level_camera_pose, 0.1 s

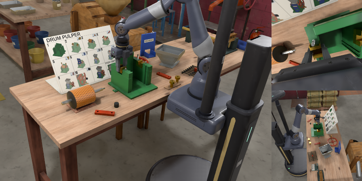R -39 648 1314, 0 100 0, 75 0 66, 32. Base. Camera 775, 3 51 86, 100 -6 0
R490662578500600500575500566032 B500500500

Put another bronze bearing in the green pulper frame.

R490664578499600500575500566000
